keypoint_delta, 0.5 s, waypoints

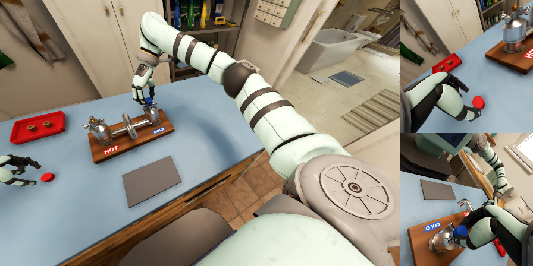R -160 319 381, 0 100 0, -51 0 -86, 19, tips 13 22 105, 20 54 105, 6 54 105. L -454 422 141, 29 95 6, 44 -8 -89, 27, tips 13 -12 105, 13 -67 105, 5 -36 62. Base. Camera 467, 7 79 61, 100 -8 0

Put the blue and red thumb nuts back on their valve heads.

R500500500492501488507501514t500516496i499493498m500495498 L542491514444513481424508480t500500500i500500501m500500500 B500500500
